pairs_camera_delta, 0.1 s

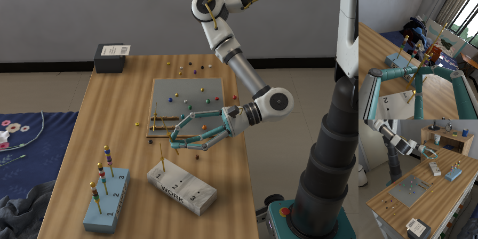R -13 61 1047, -94 35 5, -19 -63 75, 2, tips 0 -9 199, 4 5 199, -6 5 199. Base. Camera 1729, -4 -75 -66

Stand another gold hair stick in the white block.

position x=+3 y=+31 z=+12 rotation rx=+0.7 ry=-1.6 rz=-0.4 grip=-2 thumb thumb_x=+0 thumb_y=+8 thumb_z=-2 index index_x=-5 index_y=-6 index_z=-3 middle middle_x=+5 middle_y=-5 middle_z=-3
